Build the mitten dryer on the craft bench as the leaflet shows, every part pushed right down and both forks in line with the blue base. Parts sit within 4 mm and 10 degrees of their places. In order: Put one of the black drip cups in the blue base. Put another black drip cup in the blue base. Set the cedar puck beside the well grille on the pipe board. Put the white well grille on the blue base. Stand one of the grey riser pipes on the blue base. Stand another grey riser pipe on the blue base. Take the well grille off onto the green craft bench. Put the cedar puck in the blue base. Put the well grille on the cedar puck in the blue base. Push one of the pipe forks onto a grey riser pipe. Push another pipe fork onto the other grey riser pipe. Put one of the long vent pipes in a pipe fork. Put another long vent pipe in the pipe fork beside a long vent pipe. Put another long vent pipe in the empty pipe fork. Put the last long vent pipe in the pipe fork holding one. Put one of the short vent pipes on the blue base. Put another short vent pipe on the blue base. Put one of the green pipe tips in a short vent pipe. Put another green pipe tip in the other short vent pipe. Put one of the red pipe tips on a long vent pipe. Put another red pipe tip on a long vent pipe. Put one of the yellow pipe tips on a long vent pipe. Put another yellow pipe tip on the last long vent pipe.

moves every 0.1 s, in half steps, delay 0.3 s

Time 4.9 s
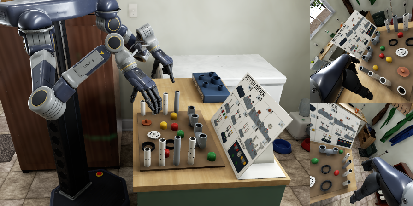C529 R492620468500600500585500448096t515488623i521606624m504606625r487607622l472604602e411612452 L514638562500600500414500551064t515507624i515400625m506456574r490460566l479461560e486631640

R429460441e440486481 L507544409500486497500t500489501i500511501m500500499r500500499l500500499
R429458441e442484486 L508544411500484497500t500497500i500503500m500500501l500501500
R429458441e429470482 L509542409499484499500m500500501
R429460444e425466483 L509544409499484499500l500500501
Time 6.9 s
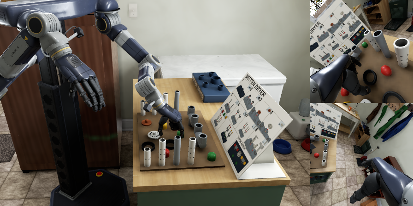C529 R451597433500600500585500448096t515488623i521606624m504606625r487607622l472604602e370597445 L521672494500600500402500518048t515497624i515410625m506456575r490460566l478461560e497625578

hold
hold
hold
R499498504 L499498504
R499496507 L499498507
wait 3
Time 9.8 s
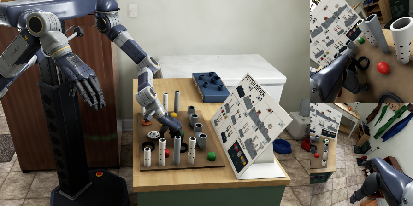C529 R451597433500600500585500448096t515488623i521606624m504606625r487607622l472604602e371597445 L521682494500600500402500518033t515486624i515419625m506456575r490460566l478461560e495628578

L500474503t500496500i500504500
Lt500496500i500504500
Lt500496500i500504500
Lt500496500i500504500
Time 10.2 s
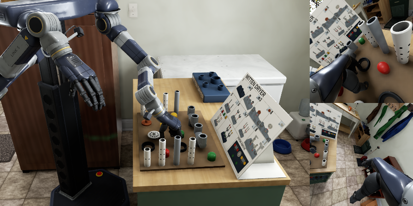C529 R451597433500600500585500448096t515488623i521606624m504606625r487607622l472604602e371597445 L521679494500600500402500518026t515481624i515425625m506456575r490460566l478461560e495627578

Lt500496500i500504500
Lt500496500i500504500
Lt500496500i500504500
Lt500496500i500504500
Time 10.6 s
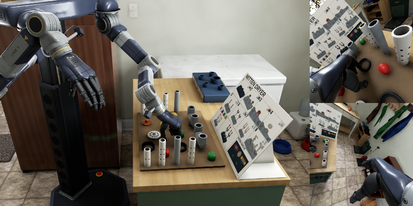C529 R451597433500600500585500448096t515488623i521606624m504606625r487607622l472604602e371597445 L521679494500600500402500518019t515477624i515429625m506456575r490460566l478461560e495627578

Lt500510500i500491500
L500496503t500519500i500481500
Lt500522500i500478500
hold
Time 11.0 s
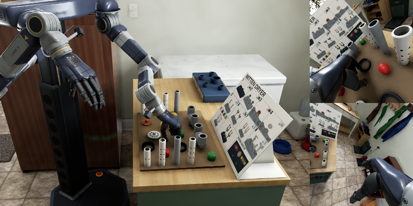C529 R451597433500600500585500448096t515488623i521606624m504606625r487607622l472604602e371597445 L521679494500600500402500518016t515475625i515431625m506456575r490460566l478461560e495627578

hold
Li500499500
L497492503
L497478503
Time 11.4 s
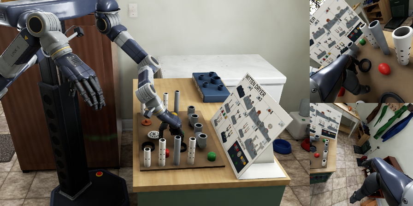C529 R451597433500600500585500448096t515488623i521606624m504606625r487607622l472604602e371597445 L521679494500600500402500518048t515496625i515410625m506456575r490460566l478461560e495627578

L500468503
L500468503
L499476504
L499486504
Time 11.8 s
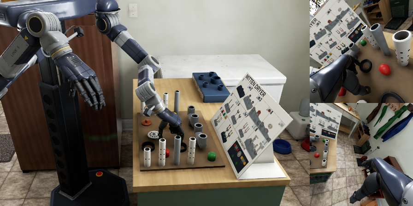C529 R451597433500600500585500448096t515488623i521606624m504606625r487607622l472604602e371597445 L521675494500600500402500518049t515497625i515410625m506456575r490460566l478461560e496626578

hold
hold
hold
hold
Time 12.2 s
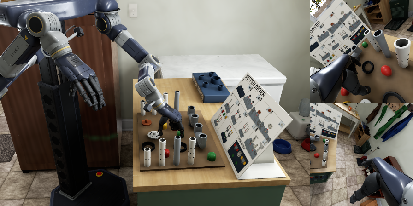C529 R451597433500600500585500448096t515488623i521606624m504606625r487607622l472604602e371597445 L521672494500600500402500518049t515497625i515410625m506456575r490460566l478461560e497626578

L511500497500508500500
L524500492500516500500
L528498491499522499500
L528498491499526499500
L524498492500522500500e514486508
L518498495500516500500
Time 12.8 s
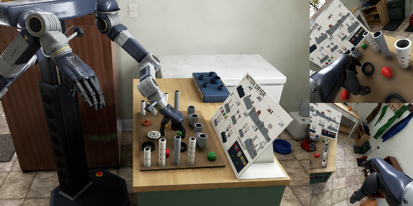C529 R451597433500600500585500448096t515488623i521606624m504606625r487607622l472604602e371597445 L523672493500600501403500523049t515497625i515410625m506456575r490460566l478461560e497625579

L514498497499512499500
L510500498499508499500
L507498498500504500500
L506498500499502501500
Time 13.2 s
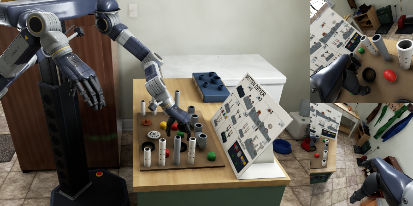C529 R451597433500600500585500448096t515488623i521606624m504606625r487607622l472604602e370597445 L529672490500600501408500540049t515497625i515410625m506456575r490460566l478461560e500623581

hold
hold
hold
hold
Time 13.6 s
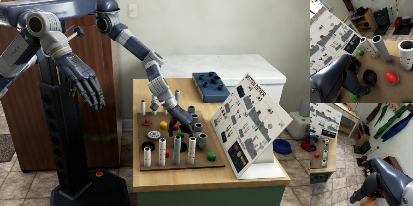C529 R451597433500600500585500448096t515488623i521606624m504606625r487607622l472604602e370597445 L531672489500600500410500543049t515497625i515410625m506456575r490460566l478461560e500622581

hold
L497516503t500498500i500503500m500500499r500500499l500500499
L497534503t500493500i500508500m500500498r500500498l501500498
L500540503t500498500i500503500m500500499r500500499l501500500
L500536503i500498500r500500501
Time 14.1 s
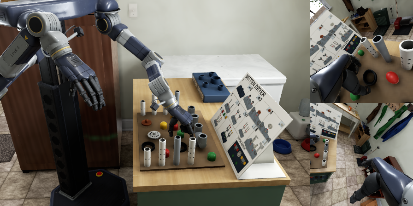C529 R451597433500600500585500448096t515488623i521606624m504606625r487607622l472604602e370597445 L531673489500600500410500543048t515496625i515411625m506456575r490460566l478461560e500623581

L499530504i500496500m500500501r500500501l500500501
L497520503
L499508501
hold
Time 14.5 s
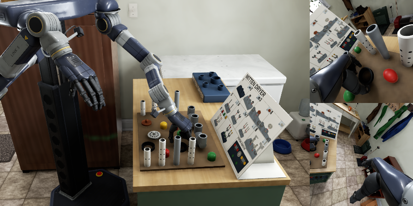C529 R451597433500600500585500448096t515488623i521606624m504606625r487607622l472604602e370597445 L531682490500600500410500543045t515494625i515412625m506456574r490460566l479461560e498625580

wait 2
L500500503t500496500i500505500
hold
Lt500496500i500505500
Lt500496500i500505500
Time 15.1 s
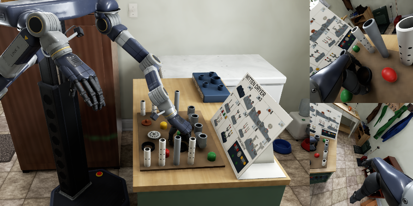C529 R451597433500600500585500448096t515488623i521606624m504606625r487607622l472604602e370597445 L531683489500600500410500543045t515494625i515412625m506456574r490460566l479461560e497626580

Li500505500
Lt500497500i500505500
Lt500499500i500502500
Lt500493500i500507500m500500498r500500498l500500498
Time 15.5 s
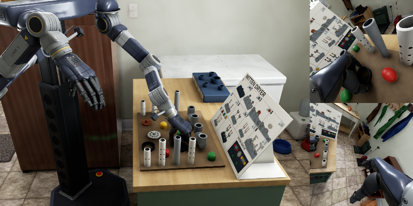C529 R451597433500600500585500448096t515488623i521606624m504606625r487607622l472604602e370597445 L531683489500600500410500543037t515489625i515419625m506456574r490460566l479461560e497626580

Lt501488499i501511499m500500497r500500497
L500484503t501487499i501512499m500500497r500500497l501500497
L499472504t500486498i501514498m500500497r500500497
L500476503t500486498m500500497r500500497l501499497
Lm500500497r500500497
Lm500500497r500500497l500500498
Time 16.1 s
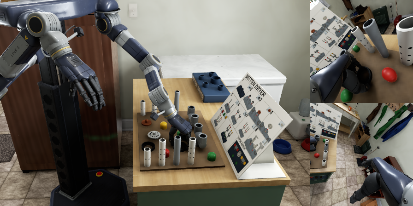C529 R451597433500600500585500448096t515488623i521606624m504606625r487607622l472604602e370597445 L531682489500600500410500543035t515488625i515421626m506456572r490460563l479461558e498625580

L497500503m500500497r500499497l500500498
hold
Lm500500497r500499498l500499498
L500494503
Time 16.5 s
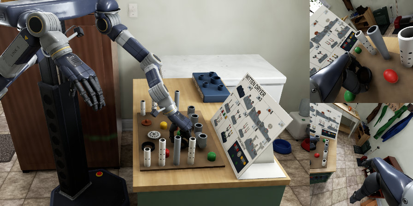C529 R451597433500600500585500448096t515488623i521606624m504606625r487607622l472604602e370597445 L531679489500600500410500543035t515488624i515421625m506456567r490460560l479460554e498625580

L500474503e510486498
L500448506m500499498r499499499l500499499e517480502
L505424518e520480511
L511412535500498500500e523480522
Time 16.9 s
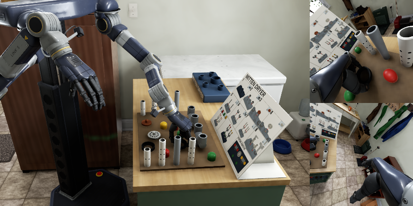C529 R451597433500600500585500448096t515488623i521606624m504606625r487607622l472604602e370597445 L531678490500600500410500543035t515488624i515421625m506456564r490459557l478459552e499624581

L521426562500496500500r500498499e522490543
L532448586500492500500e518502562
L535472600501490501500e509512572
L536488604501490501500e499516576
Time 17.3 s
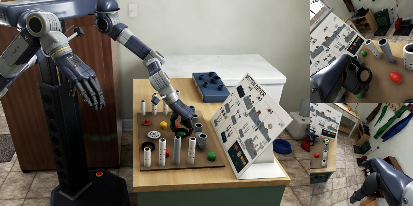C529 R451597433500600500585500448096t515488623i521606624m504606625r487607622l472604602e370597445 L533662494500600500409501542035t515488624i515421625m506455562r490458556l478458551e504621587

L538498605500488500500e493518577
L536500604500486500500e487518574
L536500604501486501500e482518568
L536500604501486501500e479514566
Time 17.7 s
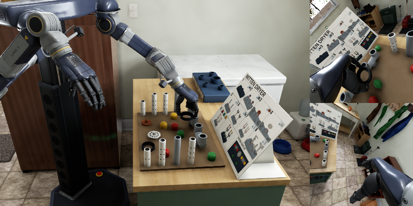C529 R451597433500600500585500448096t515488623i521606624m504606625r487607622l472604602e370597445 L541657516500600500406500535035t515488624i515421625m506455562r490457556l478458551e504624604

L536500604500484500500e479512563
L536500604500484500500e477510558
L536500604501484501500e474508553
L536500604500482500500e473506549
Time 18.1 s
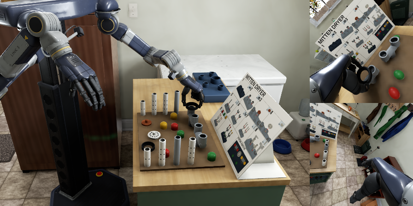C529 R451597433500600500585500448096t515488623i521606624m504606625r487607622l472604602e370597445 L549657538500600500403500524035t515488624i515421625m506455562r490457556l478458551e499628620

L536500604501482499500e473504546
L536500604501482499500e475502540
L538498602500482500500e478500537
L538498602500482500500e481498534
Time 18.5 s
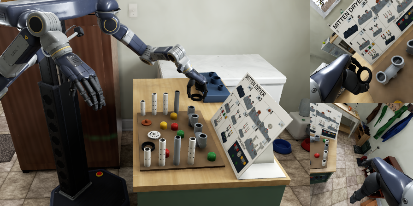C529 R451597433500600500585500448096t515488623i521606624m504606625r487607622l472604602e371597445 L558657561500600499401500512035t515488624i515421625m506455562r490457556l478458551e493630631

L536498604500482500500e482496530
L536500604500482500500e484494529
L536500604501482499500e488492527
L536500604501482499500e491490524
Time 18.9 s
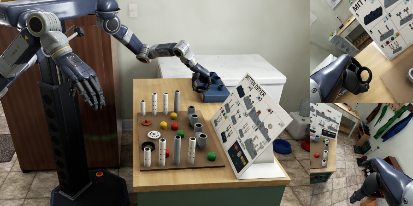C529 R451597433500600500585500448096t515488623i521606624m504606625r487607622l472604602e371597445 L566657583500600500400500498035t515488624i515421625m506455562r490457556l478458551e488630639

L536498604500482500500e495488520
L535498603500484500500e498484520
L536500601501484499500e502482518
L536498604501484499500e506480517
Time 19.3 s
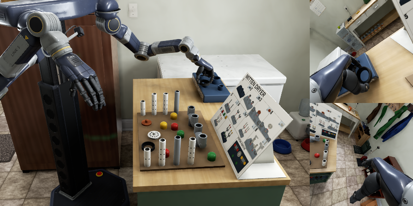C529 R451597433500600500585500448096t515488623i521606624m504606625r487607622l472604602e371597445 L575657606500600500401500484035t515488624i515421625m506455562r490457556l478458551e485628645

L535498603500486500500e510478515
L535498603500486500500e513476512
L536498601501486499500e517472511
L536500601501488499500t499486499i502514498e520468508
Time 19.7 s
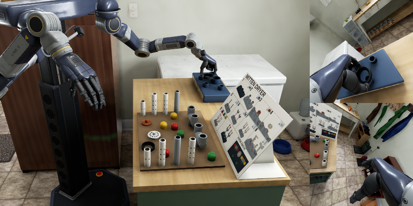C529 R451597433500600500585500448096t515488623i521606624m504606625r487607622l472604602e371597445 L582657626500600500403500474035t515488624i515421625m506455562r490457556l478458551e486625648

L536500601501488499500e524466504
L532502594500490497500e530466501
L526510574500494497500
L517518552501496499500
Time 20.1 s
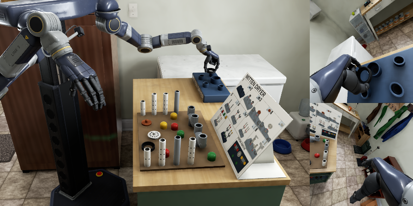C529 R451597433500600500585500448096t515488623i521606624m504606625r487607622l472604602e371597445 L592658651499600500407499463035t514488624i515421625m506455562r490457556l478458551e491616651

L509522528
L503518511
L500512503t502486498
L497508500
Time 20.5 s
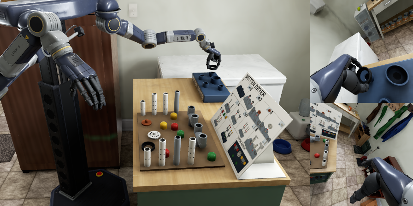C529 R451597434500600500585500448096t515488623i521606624m504606625r487607622l472604602e371597445 L597661666500600500409500459035t514488624i515421625m506455562r490457556l478458551e495612650

L497504500
hold
hold
hold
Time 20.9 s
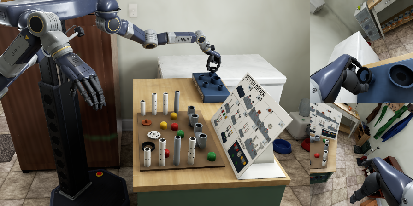C529 R451597433500600500585500448096t515488623i521606624m504606625r487607622l472604602e371597445 L598664667500600500409500459035t514488624i515421625m506455562r490457556l478458551e495613649

hold
hold
L496496496
hold
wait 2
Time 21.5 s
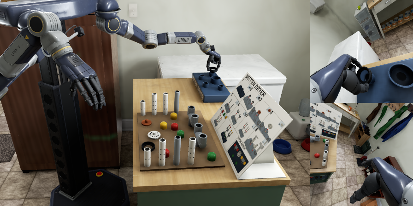C529 R451597433500600500585500448096t515488623i521606624m504606625r487607622l472604602e371597445 L598664666500600500409500459035t515488624i515421625m506455562r490457556l478458551e495613649

L496504496
L494508494t502486499
L493510493
L493510493
L496512496
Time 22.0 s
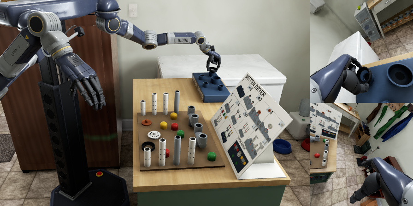C529 R451597433500600500585500448096t515488623i521606624m504606625r487607622l472604602e371597445 L597665665500600500409500459035t515488624i515421625m506455562r490457556l478458551e495614649

L499516499
L497520500
L496522499
L496524499
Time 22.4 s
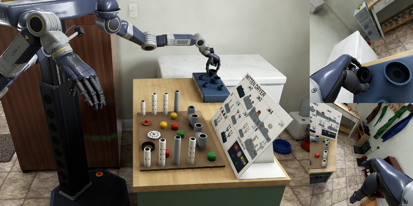C529 R451597433500600500585500448096t515488623i521606624m504606625r487607622l472604602e371597445 L597668665500600500409500459035t516488624i515421625m506455562r490457556l478458551e494615648

L496532499
hold
L496528502
hold
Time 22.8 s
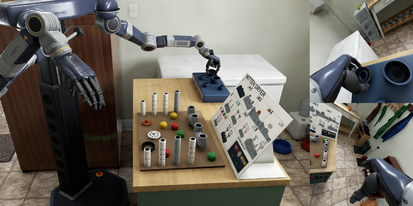C529 R450597433500600500585500448096t515488623i521606624m504606625r487607622l472604602e371597445 L597670664502600501409502459035t515488624i515421625m506455562r490457556l478458551e494616647

Lt500486498i501511499
Li500509499
hold
Lt500490499i500507499
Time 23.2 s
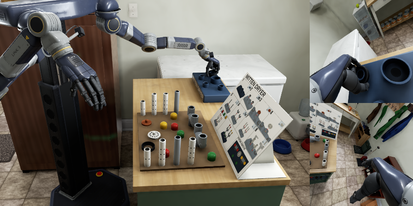C529 R451597433500600500585500448096t515488623i521606624m504606625r487607622l472604602e371597445 L597673664500600500409500459029t516486624i516428625m506455562r490457556l478458551e494617647

L499498501t500497500i500503500
L499496501t500501500i500499500
Lt500502500i500498500
Lt500503500i501497500
Lt500504500i501496500
Lt500509500i500488500m500501505r500502503l501502502
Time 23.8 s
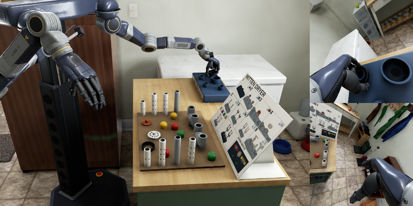C529 R451597433500600500585500448096t515488623i521606624m504606625r487607622l472604602e371597445 L597673664500600500409500459033t516488624i516425625m506455562r490457556l478458551e494617647

Lt499505500m500501506r500501503l501502503
Lt499502500i499493500m500499507r500502506l500502506
L497496500t499500500i499497500m500500506r500501503
L497476500t500502500i499497500m500500505l500500502
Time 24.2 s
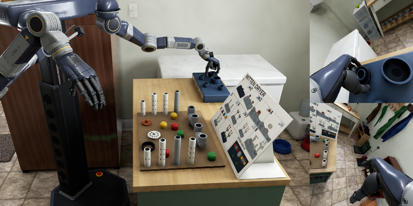C529 R451597433500600500585500448096t515488623i521606624m504606625r487607622l472604602e371597445 L597673665500600500409500459044t516495624i516415625m506456566r490458558l479460553e494617647

L496450496m500501504r500500502l501500502
L484428476500502500500i500498500e486492523
L469422454499504501500r500500502e477498527
L457436432499508501500r500500502l500500501
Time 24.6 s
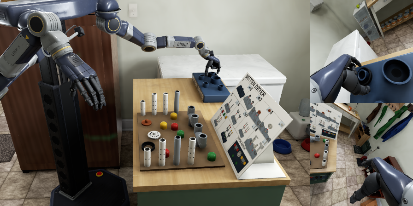C529 R451597433500600500585500448096t515488623i521606624m504606625r487607622l472604602e371597445 L597668664500600500409500459048t515496624i515411625m506456573r490459562l478461557e494616648

L450458416500512500500r500500502l500500501
L446476406500516500500
L443486404499518501500r500501501e472528498
L443492404499518501500r500501501e476524496
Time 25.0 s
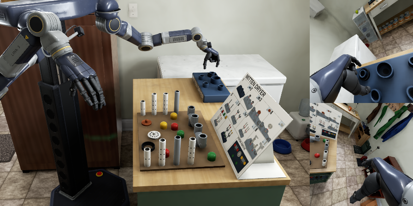C529 R451597434500600500585500448096t515488623i521606624m504606625r487607622l472604602e371597445 L590655653501600500407501463048t515497624i515410625m506456574r490459564l479461559e489617652

L443494404499520501500e480524492
L443494404500522503500e486524489
L443494404500522503500e490520487
L444494402499522501500e493518487
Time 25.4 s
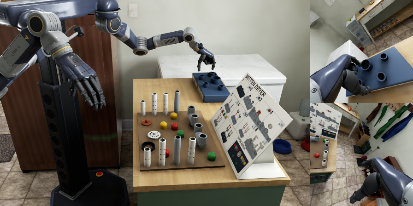C529 R451597433500600500585500448096t515488623i521606624m504606625r487607622l472604602e371597445 L578652632501600500403501476048t515497624i515410625m506456574r490460566l478461559e482624652

L444494402499524501500e497516486
L443494404499524501500e501514484
L443492404499524501500e505510483
L443492404499526501500e509508481
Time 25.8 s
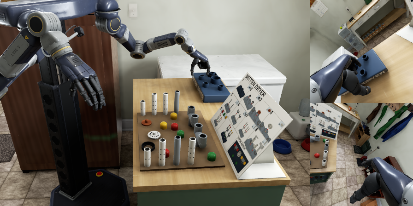C529 R451597433500600500585500448096t515488623i521606624m504606625r487607622l472604602e371597445 L566650611501600501400501492048t515497624i515410625m506456574r490460566l478461559e479629650

L444492405499526501500e515506478
L444494405499526501500e519504477
L444494405500526500500e525502474
L446492406500526500500e530500471
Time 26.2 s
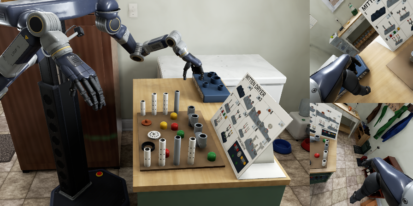C529 R451597433500600500585500448096t515488623i521606624m504606625r487607622l472604602e371597445 L552649587500600500401500513048t515497624i515410625m506456574r490460566l478461559e480632645

L446492406499526501500e535496467
L444492408499526501500e536494462
L444492408500524500500e539492457
L444492405500524500500e541490451
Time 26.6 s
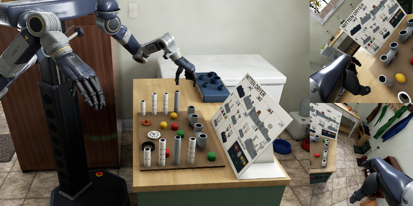C529 R451597433500600500585500448096t515488623i521606624m504606625r487607622l472604602e371597445 L542647569500600500405500530048t515497624i515410625m506456574r490460566l478461559e484632641

L444492405500524500500e540490444
L444492408500524500500e538488440
L444492408497524500500e537486436
L446492406497522500500e535484429
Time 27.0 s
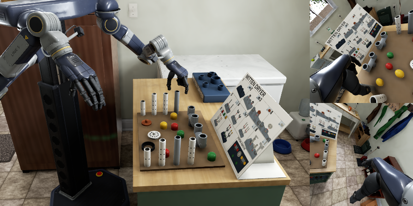C529 R451597433500600500585500448096t515488623i521606624m504606625r487607622l472604602e371597445 L528646545500600501413500549048t515497624i515410625m506456574r490460566l478461559e495629628

L446490406499520501500e531482422
L444490408500520500500e525480419
L444494408499518499500e518480418
L444500408497516500500e510482418
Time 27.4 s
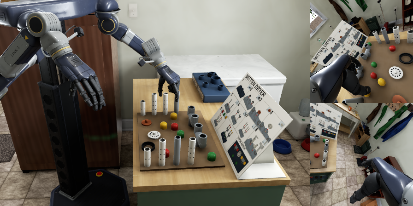C529 R451597433500600500585500448096t515488623i521606624m504606625r487607622l472604602e371597445 L516644524500600500423500563048t515497624i515410625m506456574r490460566l478461559e503626612

L446506409497516500500e502484419
L449524415499514499500e493492427
L454546423500512500500e483502440
L468572447499508501500e477518467
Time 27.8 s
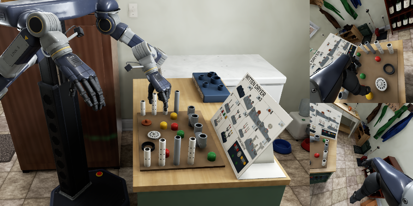C529 R451597433500600500585500448096t515488623i521606624m504606625r487607622l472604602e371597445 L504644503500600500432500573048t515497624i515410625m506456574r490460566l478461559e505622594

L482590472e474530495
L493584493
L499566501
L500546506499500499500
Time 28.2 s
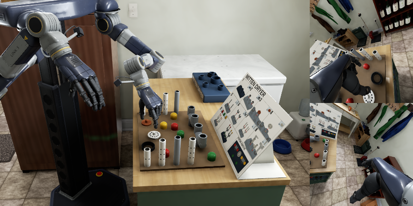C529 R451597433500600500585500448096t515488623i521606624m504606625r487607622l472604602e371597445 L496659490500600501436499577048t515497624i515410625m506456574r490460566l479461559e501624585

L499530504
L500518503
L500510503
hold
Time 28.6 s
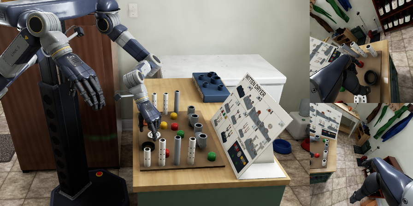C529 R451597433500600500585500448096t515488623i521606624m504606625r487607622l472604602e371597445 L496669490500600500436500577048t515497624i515410625m506456574r490460566l479461559e498628587

hold
hold
hold
hold
L500500503
